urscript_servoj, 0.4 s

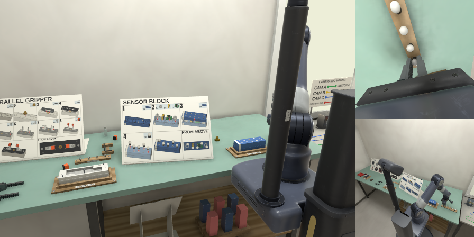R joints 32 44 98 0 38 58, 410 -215 30, -1 0 -100, -100 -2 1, 14. Torso joints 537. Base. Camera -606 602 586, 90 -26 -35, -27 -96 -1
servoj([0.5501, 0.7621, 1.7173, -0.0042, 0.6697, 1.0064])
rq_move(223)
set_torso([0.537])
set_base([0.000, 0.000, 0.0000])

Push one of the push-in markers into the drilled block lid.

servoj([0.5318, 0.6698, 1.7321, -0.0036, 0.7471, 1.0241])
rq_move(254)
